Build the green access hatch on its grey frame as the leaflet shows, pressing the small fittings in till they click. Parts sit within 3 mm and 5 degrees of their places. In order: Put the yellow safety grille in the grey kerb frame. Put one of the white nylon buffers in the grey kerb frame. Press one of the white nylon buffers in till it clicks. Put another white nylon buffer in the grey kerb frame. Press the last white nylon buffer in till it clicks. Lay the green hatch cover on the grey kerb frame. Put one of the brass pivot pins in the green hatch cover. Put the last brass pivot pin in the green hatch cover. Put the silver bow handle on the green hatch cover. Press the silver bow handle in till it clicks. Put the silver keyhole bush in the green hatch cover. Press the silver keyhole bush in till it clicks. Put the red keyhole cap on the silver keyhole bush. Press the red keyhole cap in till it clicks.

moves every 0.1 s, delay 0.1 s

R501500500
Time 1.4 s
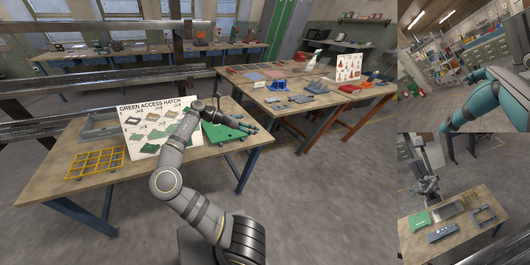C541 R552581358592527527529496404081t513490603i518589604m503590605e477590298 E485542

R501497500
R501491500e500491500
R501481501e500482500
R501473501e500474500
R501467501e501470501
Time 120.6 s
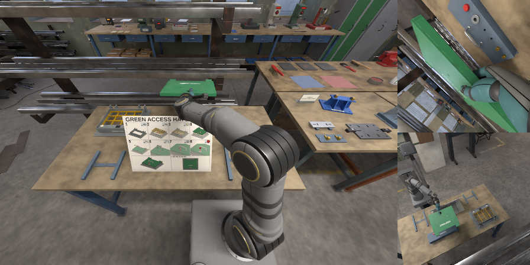C549 R492583398500465594500594535004t515556597i518573605m504573604e530549282 E500549

B502517500
B503526500
B503534501
B504542501
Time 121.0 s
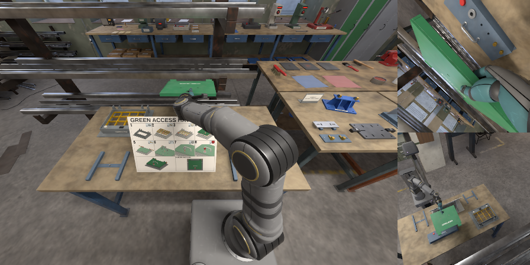C549 R491583398500465594500594535004t515556597i518573605m504573604e531550282 E500549

B504548501
B505554501
B506559501
B506564501
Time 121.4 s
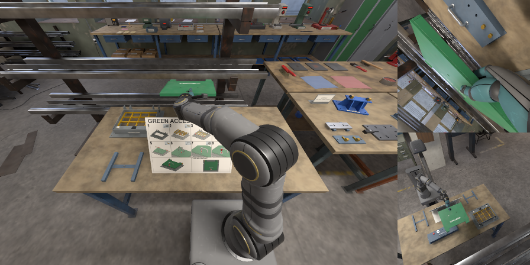C549 R491583398500465594500594535004t515556597i518573605m504573604e532550282 E500549

B506567501
B506569501
B506570502
B507570502
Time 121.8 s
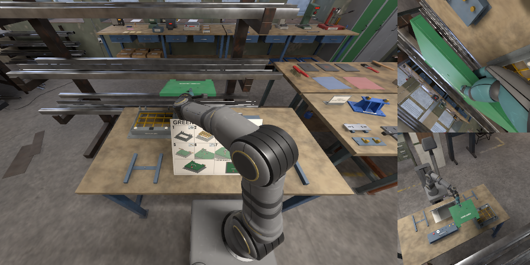C549 R491583398500465594500594535004t515556597i518573605m504573604e533550282 E500549

B507569501
B506567501
B506564501
B506560501
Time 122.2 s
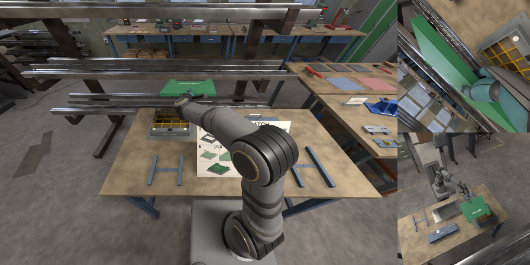C549 R491583398500466594500594534004t515556597i518573605m504574604e533550282 E500549

B505555501
B504549501
B504543501
B503536501
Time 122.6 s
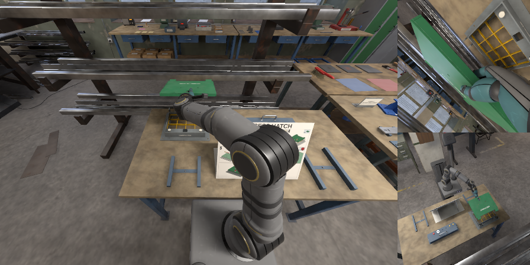C549 R491583398500465594500594535004t515556597i518573605m504573604e532550282 E500549

B502527501
B502519500
B501511500
hold
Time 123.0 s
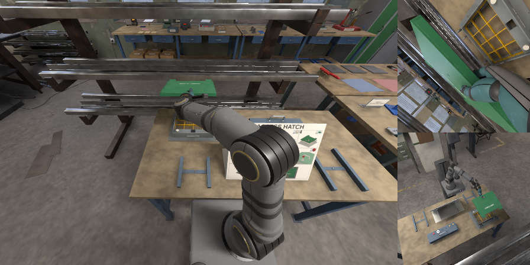C549 R492583398500465594500594535004t515556597i518573605m504573604e531549282 E500549

hold
hold
hold
hold
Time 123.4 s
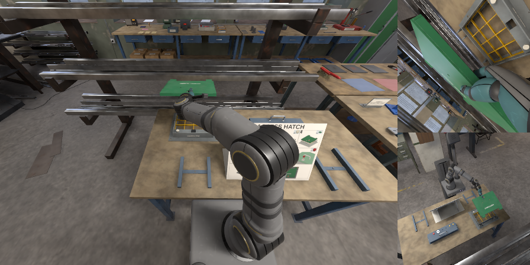C549 R491583398500465594500594535004t515556597i518573605m504573604e529550282 E500549

R502507499
R504520500
R506538501
R507549502
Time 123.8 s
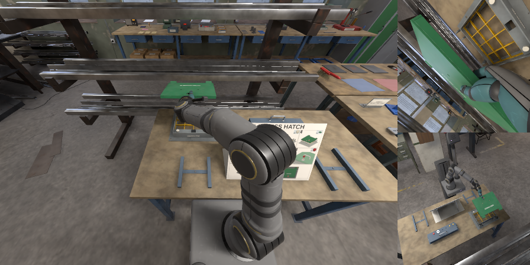C549 R492588398500465594500594535004t515556597i518573605m504573604e529550283 E500549

R509556502
R510559502504501500500
R510560502
R508559501
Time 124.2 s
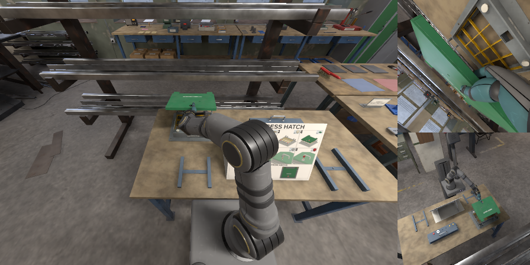C549 R494608399501465594500594535004t515556597i518573605m504573604e526554290 E500549

R506551501
R504540500
R503522499
R502508499
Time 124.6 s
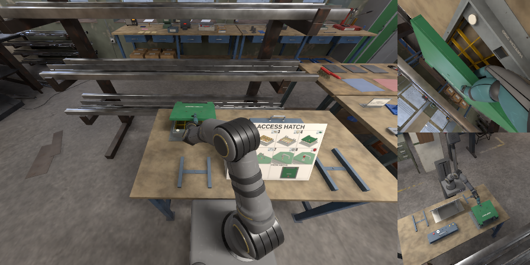C549 R496626399501465594500594535005t515556597i518573605m504574604e523561299 E500549

hold
hold
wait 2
R501496500504500501500
R501498499503500501500
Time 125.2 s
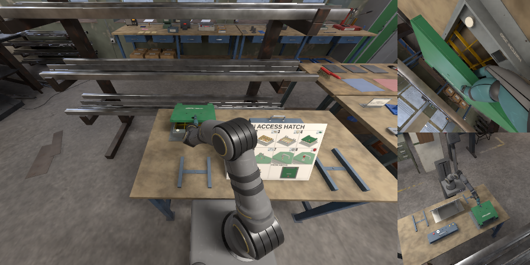C549 R496628399501466594501594534005t515556597i518573605m504574604e523562301 E500549

R501500499502500501500
R501501499502500501500
R501501499502499501500
R501500499
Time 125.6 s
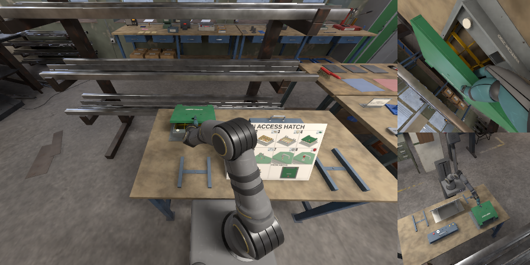C549 R496630399501468595500595532005t515556597i518573605m504574604e523562301 E500549

hold
R501496499504500501500
hold
hold
R501495500
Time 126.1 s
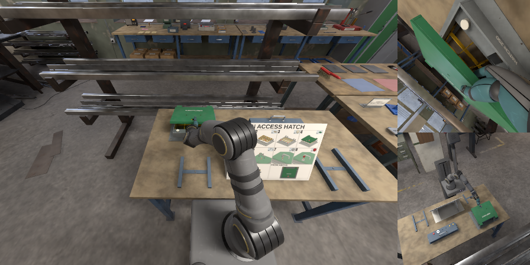C549 R496631399500469595499595531005t515556597i518573605m504574604e523562301 E500549

hold
R501498500
R501501500
R501504499503500500500
R501505499
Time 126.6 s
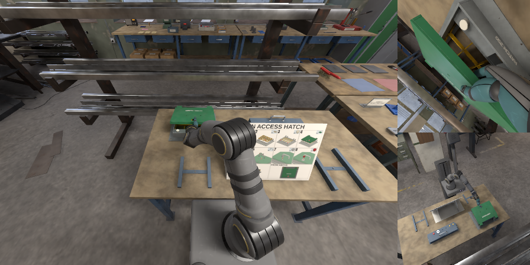C549 R496632399500469595499595531005t515556597i518573605m504574604e523563302 E500549

R503503499
R504501500
hold
R503497500
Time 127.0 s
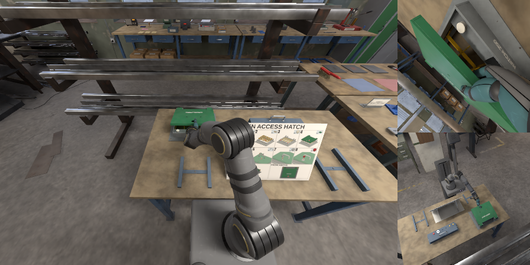C549 R496634399500470595500595530005t515556597i518573605m504574604e522564303 E500549

R501496500
R500496500
R499496500
hold
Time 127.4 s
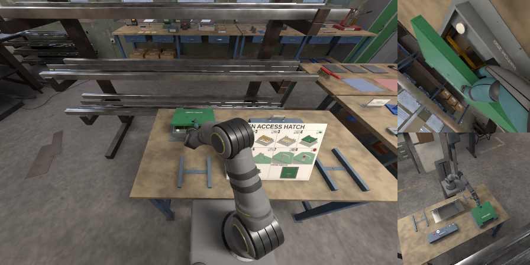C549 R496635399500470595499595530005t515556597i518573605m504574604e522564303 E500549

R499496500
R498495500
R499496500
hold
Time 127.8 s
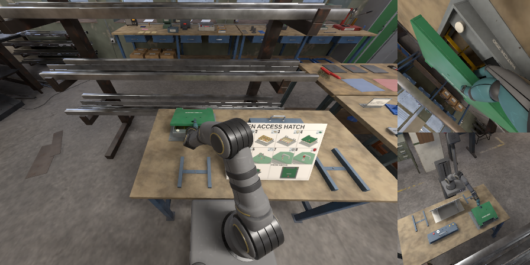C549 R495635399500470595500595530005t515556597i518573605m504574604e522565304 E500549

R502497499
R503499499
R503501499
R503503499
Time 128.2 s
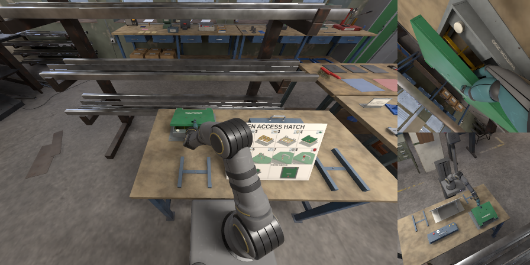C549 R495636399500470595500595530005t515556597i518573605m504574604e522565304 E500549

R502503499
R502503499
R501503499
R501504499
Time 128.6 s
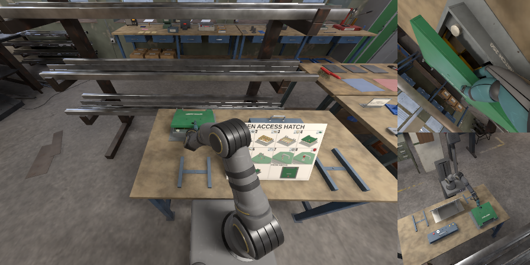C549 R496639398500470595500595530005t515556597i518573605m504574604e521566305 E500549

hold
hold
hold
hold
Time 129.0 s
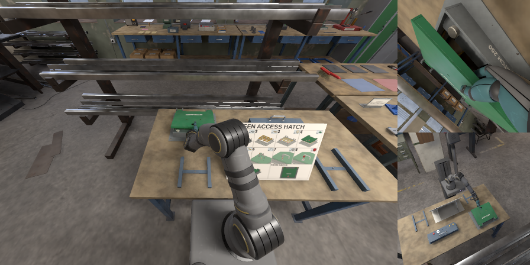C549 R495640398500469595499595531004t515556597i518573605m504573604e521568306 E500549

R501499499500500500500t501511493i499486499m500489499
Rt500499500i500499500m500499500
Ri500501500m500501500
R502498498t500498500i500501500m500502500
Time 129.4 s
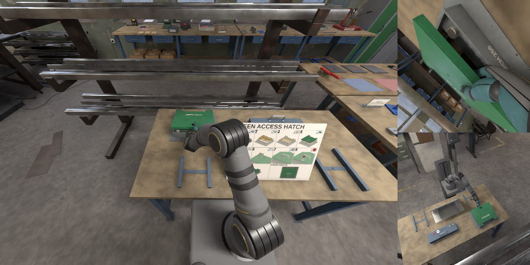C549 R495641398500470595500595530006t515556597i518575605m504575604e521568307 E500549

R502499499502501500500t500496500i500499500m500501500
R501498499t500496500i500498501
R501498500503501500500t499481503i500502501m500503501
R502498499t498469506i500507500m499509501
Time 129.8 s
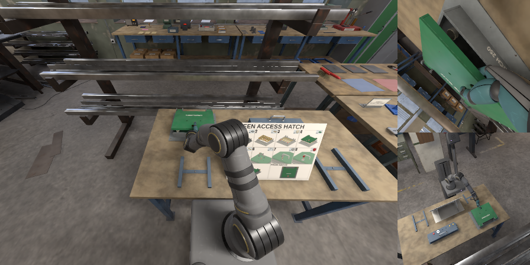C548 R496641398501469595500595531017t515553597i518583604m504582604e521568307 E500549

Rt498462507i499507499m499509501
Rt498466505m499507501
R501499498t499477502i499501499m500502500
R501499497t499487500m500498500
